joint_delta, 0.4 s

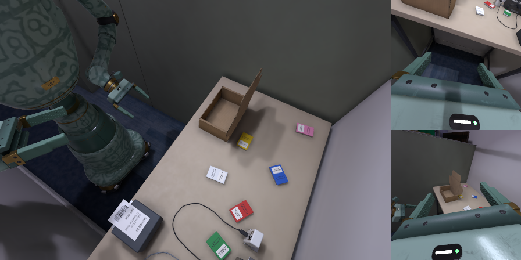R joints 26 15 -5 113 -123 81 -82, 490 -83 420, 40 91 -10, 87 -34 37, 110. L joints -8 31 -52 114 -28 -78 -73, 335 183 71, 84 15 -53, 18 -98 1, 110. Torso joints 445. Base. Camera 839 -82 765, -29 40 -87, 80 59 1

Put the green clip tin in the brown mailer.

R500500501499501500499500 L501499500500501500499500 B518503521
